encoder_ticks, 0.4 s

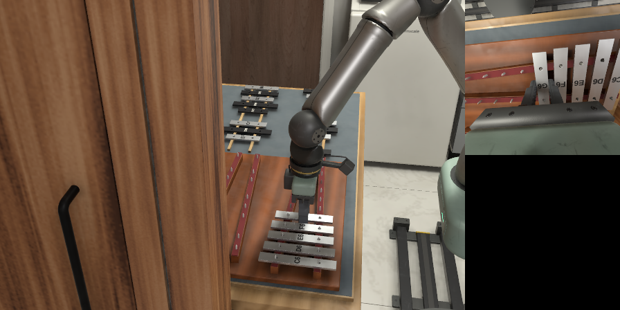R joints -11 31 24 109 -17 44 44, 457 244 917, -1 0 -100, -3 100 0, 24. Torso joints 515. Base. Camera 359 1256 1714, 21 -82 -53, -97 -23 -3
1924,2396,2326,3291,1849,2553,2543,24,515,0,0,2048

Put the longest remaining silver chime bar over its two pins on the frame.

1923,2396,2326,3290,1849,2553,2544,39,515,0,0,2048
